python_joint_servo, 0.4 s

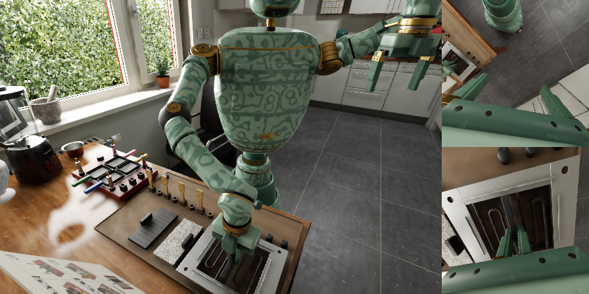R joints 74 23 -92 59 101 -84 98, 566 -197 49, 0 -1 -100, 58 81 -1, 12. L joints 141 49 -111 110 160 -115 95, 406 232 453, 0 0 -100, 0 100 0, 110. Torso joints 354. Base. Camera 925 -272 595, -87 9 -49, 11 99 0
right.servo_j([1.290, 0.405, -1.604, 1.021, 1.768, -1.463, 1.706])
right.gripper.move(0.012)
left.servo_j([2.469, 0.852, -1.944, 1.917, 2.785, -2.003, 1.651])
left.gripper.move(0.110)
torso.move(0.354)
base.move(0.000, 0.000, 0.000)

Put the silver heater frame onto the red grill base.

right.servo_j([1.459, 0.640, -1.625, 1.420, 1.907, -1.637, 1.913])
right.gripper.move(0.000)
left.servo_j([2.466, 0.854, -1.944, 1.920, 2.781, -2.000, 1.650])
torso.move(0.355)
